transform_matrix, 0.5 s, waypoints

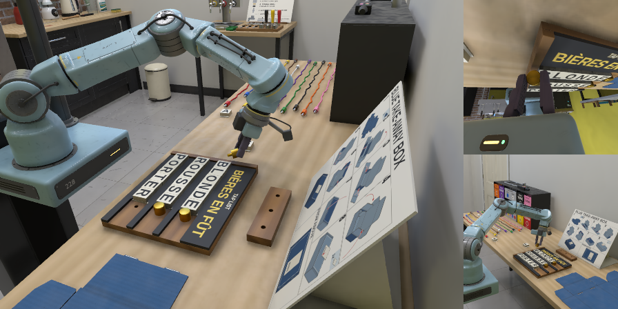R 598 132 64, -34 -19 -92, 50 -87 -1, 22. Base. Camera 869 -551 473, -35 80 -49, 93 38 -4
matrix: 0.799 0.498 -0.337 0.598 0.462 -0.867 -0.186 0.132 -0.385 -0.007 -0.923 0.064; gripper: 0.022
base: 0.000 0.000 0.000

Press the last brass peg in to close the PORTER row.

matrix: 0.623 0.781 0.048 0.547 0.778 -0.625 0.068 0.039 0.083 -0.005 -0.997 0.072; gripper: 0.000
